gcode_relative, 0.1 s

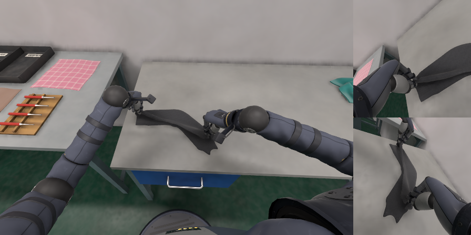R 419 -209 857, 3 2 -100, 92 40 3, 0, tips 15 43 124, 22 51 126, 4 49 126, -13 47 122, -27 49 109. L 596 55 853, 3 -1 -100, -97 22 -4, 0, tips 15 -40 125, 22 -54 126, 3 -50 126, -13 -47 122, -27 -49 109. Base. Head -12 52. Camera 123 -16 1374, 60 -13 -79, -21 -98 0

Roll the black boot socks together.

T1 G91 G1 X-0.6 Y-1.6 Z0.2 A0.1 B0.0 C-0.7 S0.0
T2 G91 G1 X0.3 Y-3.0 Z0.7 A0.1 B0.0 C-0.3 S0.6
M100 (base) -0.4 0.0 0.0
